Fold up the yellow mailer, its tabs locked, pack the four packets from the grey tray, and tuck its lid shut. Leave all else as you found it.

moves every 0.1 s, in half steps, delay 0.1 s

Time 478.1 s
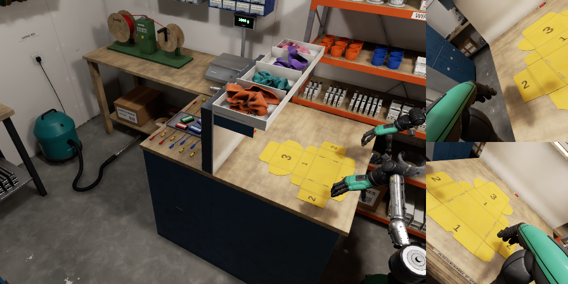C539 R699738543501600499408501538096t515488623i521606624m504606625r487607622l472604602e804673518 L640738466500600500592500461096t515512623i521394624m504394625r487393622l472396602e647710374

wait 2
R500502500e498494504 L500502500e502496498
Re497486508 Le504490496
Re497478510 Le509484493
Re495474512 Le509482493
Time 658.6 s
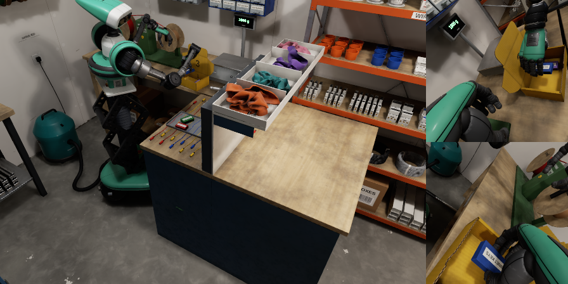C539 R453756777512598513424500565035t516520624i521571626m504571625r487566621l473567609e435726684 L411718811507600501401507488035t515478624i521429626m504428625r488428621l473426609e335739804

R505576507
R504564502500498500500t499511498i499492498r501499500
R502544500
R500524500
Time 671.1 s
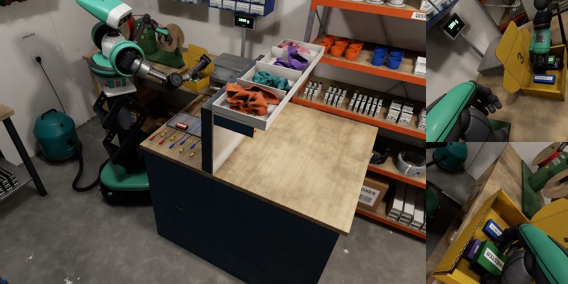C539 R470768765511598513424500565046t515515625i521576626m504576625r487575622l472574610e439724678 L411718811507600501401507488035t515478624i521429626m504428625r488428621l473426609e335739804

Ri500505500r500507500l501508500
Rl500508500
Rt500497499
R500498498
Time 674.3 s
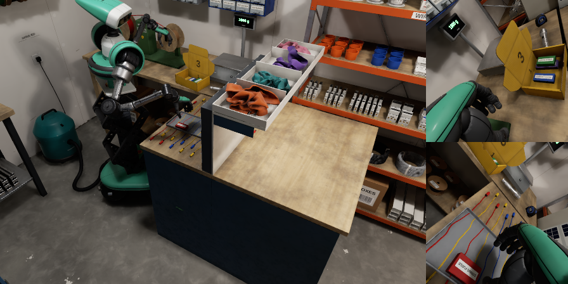C539 R453753634516598492546500589055t515511624i521581625m504582625r487582622l472584610e359731612 L411718811507600501401507488035t515478624i521429626m504428625r488428621l473426609e335739804

hold
hold
hold
hold
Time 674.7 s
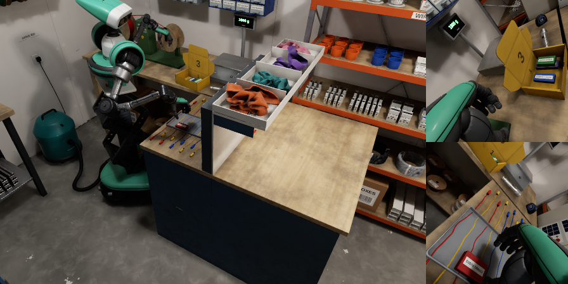C539 R451754633515598492548500588055t515511624i521581625m504582625r487582622l472584610e357731613 L411718810507600501401507488035t515478624i521429626m504428625r488428621l473426609e335739804

R500514500
R500532500
R500550500
R502560502
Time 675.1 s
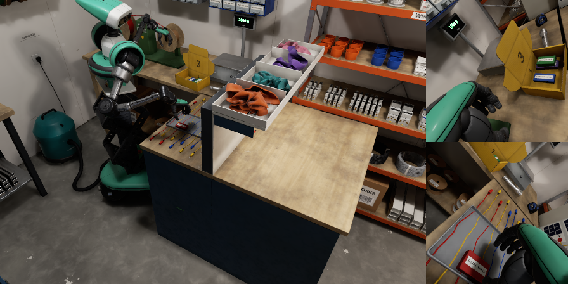C539 R451757633515599492548500588055t515511624i521581625m504582625r487582622l472584610e356732614 L411718811507600501401507488035t515478624i521429626m504428625r488428621l473426609e335739804

R502556502
R502546504
R503530506
R505518509
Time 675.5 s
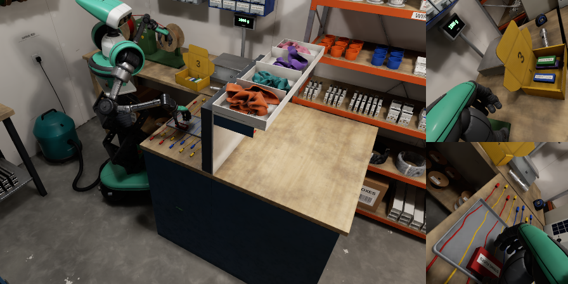C539 R451770634515599492548500588055t515511624i521581625m504582625r487582622l472584610e354734617 L411718811507600501401507488035t515478624i521429626m504428625r488428621l473426609e335739804

R507510511
R507506513
R505508509t500503501
R504510504
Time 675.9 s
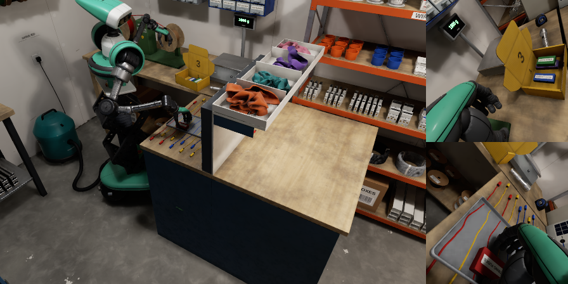C539 R453771636515598491548500588059t514508624i521581625m504582625r487582622l472584610e355734618 L411718811507600501401507488035t515478624i521429626m504428625r488428621l473426609e335739804

R502508502
hold
hold
hold
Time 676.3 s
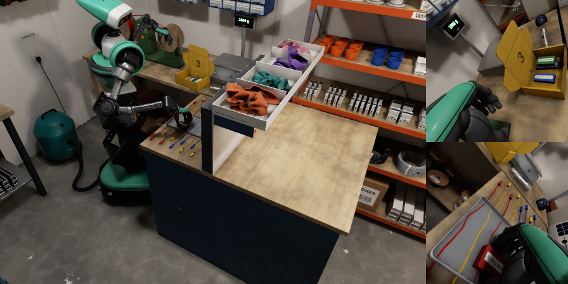C539 R453773636515599492548500588054t515512625i521581625m504582625r487582622l472584610e355735618 L411718810507600501401507488035t515478624i521429626m504428625r488428621l473426609e335739804

Rt500499500
Rt500504500i500495500m500495500r500495500l500497500
hold
Rt500504500i500495500m500495500r500495500l500497499
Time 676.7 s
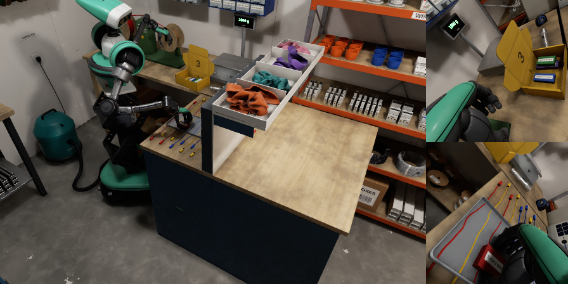C539 R453773636515599492548500588048t515515625i521578626m504578625r487578622l472581610e355735618 L411718811507600501401507488035t515478624i521429626m504428625r488428621l473426609e335739804

Rt500505500i500495500m500495500r500495500l500497499
Ri500495500m500495500r500495500l500496500
Rt500505500i500495500m500495500r500495500l500494500
Rt500501500i500499500m500495500r500494500l500494500
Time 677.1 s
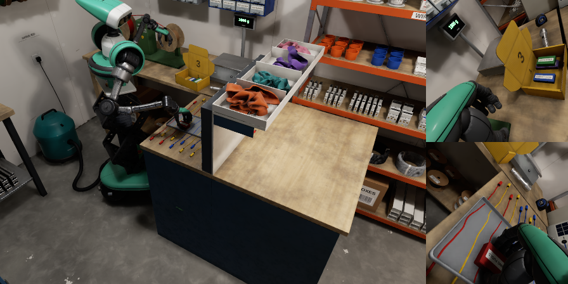C539 R453773636515599492548500588040t515518625i521573626m504572626r487572622l472576609e355735618 L411718811507600501401507488035t515478624i521429626m504428625r488428621l473426609e335739804

Rt500502499i500498500m500499500r500494500l500494500
Rt500507498i500496499l500495500
Rt501513498i500494499m500499499r500499499l500496500
Rt500515498i500494499m500497499r501498499
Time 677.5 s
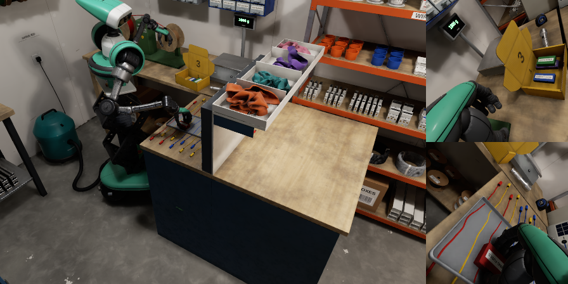C539 R453773636515599492548500588038t516519624i521572626m504571625r487569622l472569609e355735618 L411718811507600501401507488035t515478624i521429626m504428625r488428621l473426609e335739804

Rt500513498
Rt500513498i500493499r500498500
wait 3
R500492500
R500476500
R504456502
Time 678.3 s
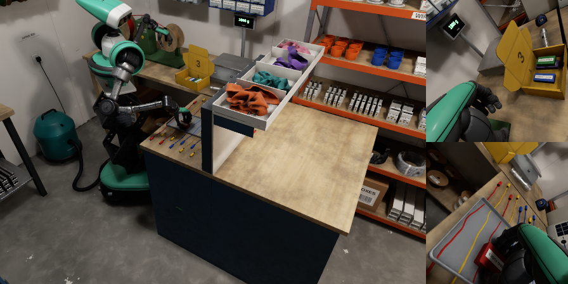C539 R453770636515598492548500588037t516519625i521572626m504571625r487569622l472568609e355734618 L411718811507600501401507488035t515478624i521429626m504428625r488428621l473426609e335739804

R512438505500496500500
R532434518500488500500
R562442539500478500500
R586454562500470500500
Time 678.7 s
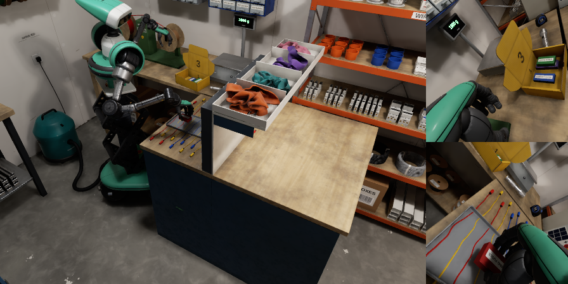C539 R460758641516599493540500591037t516519625i521572626m504571625r487569622l472568609e367733611 L411718811507600501401507488035t515478624i521429626m504428625r488428621l473426609e335739804

R594464583500464500500
R586472602500460500500
R568478620500460498500t499512498r501497499
R546482632500460498500e618452503
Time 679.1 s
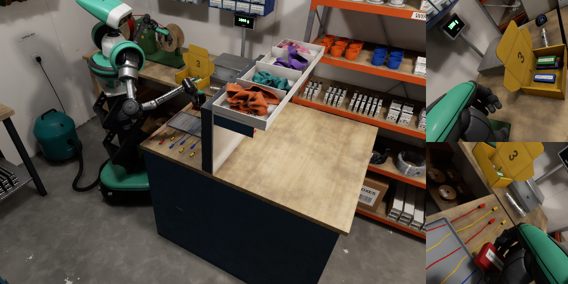C539 R478752662516599497513500599037t515519625i521572626m504571625r487569622l472568609e397726607 L411718810507600501401507488035t515478624i521429626m504428625r488428621l473426609e335739804

R527486640500460498500
R513490640502462498500
R503492637502464498500e589484550
R493492638502464498500e579514573
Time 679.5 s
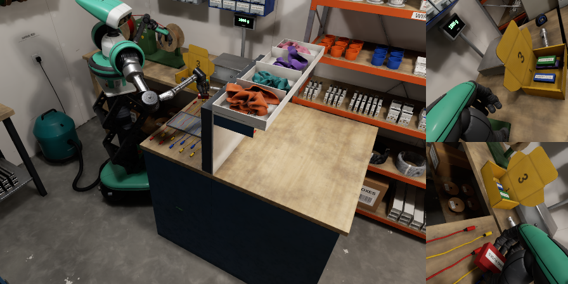C539 R482750687517599501489501599037t515519625i521572626m504571625r488569622l472568609e415718610 L411718811507600501401507488035t515478624i521429626m504428625r488428621l473426609e335739804

R483490643504464498500e568532594
R472492644504464498500e559536605
R460490643502464498500
R453494640500464500500
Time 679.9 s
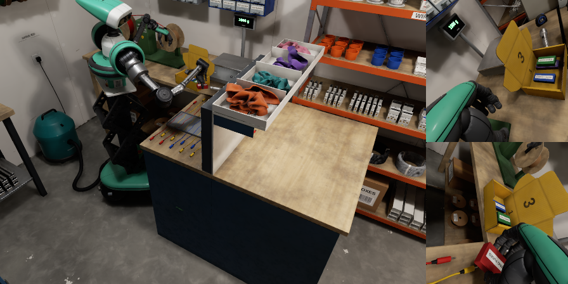C539 R477749720516599506461501592037t515519625i521572626m504572626r488568621l472568609e433723634 L411718810507600501401507488035t515478624i521429626m504428625r488428621l473426609e335739804

R449494637502466500500
R445500635502466500500
R442504631502468498500
R440506628502468498500
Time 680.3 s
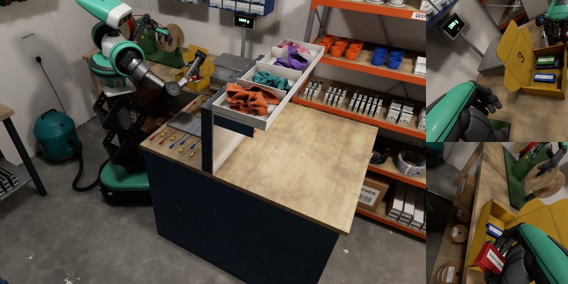C539 R466749749513599510439500579037t515519625i521572626m504572626r488568621l472568609e439726659 L411718811507600501401507488035t515478624i521429626m504428625r488428621l473426609e335739804

R440506624502470500500
R446506609500474500500
R459504580500482498500
R475502548502490498500
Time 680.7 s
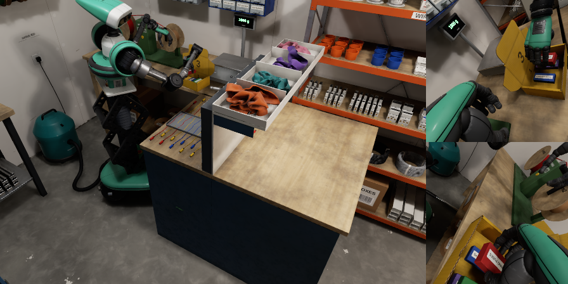C539 R455750770511599512426501567037t515520625i521572626m504572626r488568621l472568609e439724676 L411718811507600501401507488035t515478624i521429626m504428625r488428621l473426609e335739804

R490500519502496500500
Rt501512498i499492498m501496499r499500500
R500498498502500500500
hold
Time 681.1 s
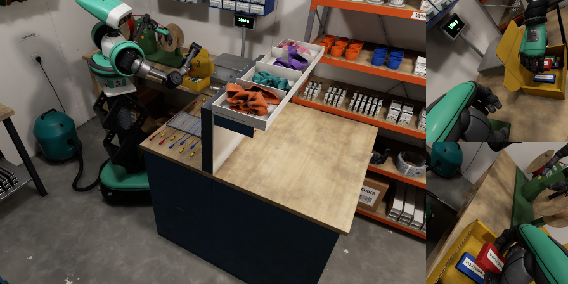C539 R453751774511599513424500565037t515519625i521572626m504572626r487568621l472568609e438723682 L411718810507600501401507488035t515478624i521429626m504428625r488428621l473426609e335739804

hold
R502512504
R505526507
R509546509
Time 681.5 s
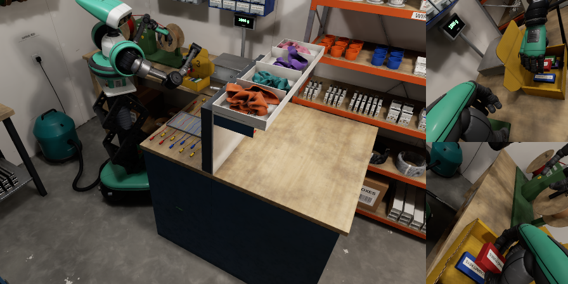C539 R454753775511598513424500565037t515519625i521572625m505572626r487568621l472568609e438724682 L411718811507600501401507488035t515478624i521429626m504428625r488428621l473426609e335739804

R509558509
R507558507
R504548504
R502532502
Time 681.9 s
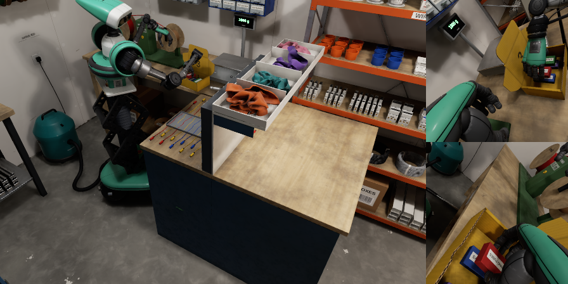C539 R455764777511599513424500565037t515519625i521572625m505572626r487568621l472568609e436726683 L411718811507600501401507488035t515478624i521429626m504428625r488428621l473426609e335739804

R500518500
R500506498
hold
R500498500
